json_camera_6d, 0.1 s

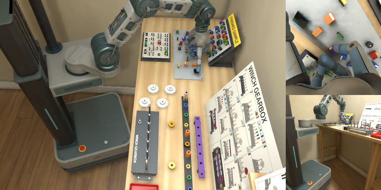R 273 -211 1263, 3 59 81, 5 -81 59, 80, tips 0 -123 138, 15 0 156, 0 -23 105, -14 0 156. Base. Camera 1725, -1 -59 -81
{"arm": {"position": [0.273, -0.211, 1.263], "rotation": [-0.999, -0.024, 0.049, 0.048, -0.805, 0.591], "gripper": 0.080, "thumb": [0.000, -0.123, 0.138], "index": [0.015, 0.000, 0.156], "middle": [0.000, -0.023, 0.105], "ring": [-0.014, 0.000, 0.156]}, "base": [0.000, 0.000, 0.000]}

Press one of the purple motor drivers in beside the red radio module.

{"arm": {"position": [0.273, -0.211, 1.263], "rotation": [-0.999, -0.024, 0.049, 0.048, -0.805, 0.591], "gripper": 0.080, "thumb": [0.000, -0.126, 0.135], "index": [-0.001, 0.000, 0.148], "middle": [0.000, -0.024, 0.105], "ring": [0.001, 0.000, 0.148]}, "base": [0.000, 0.000, 0.000]}
